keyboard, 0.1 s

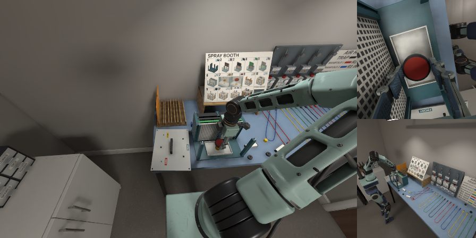R 239 640 389, 0 100 0, 7 0 -100, 56. Base. Head -5 49. Camera 728, 0 75 66, 100 0 0

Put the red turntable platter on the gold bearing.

> d1 f8 x10
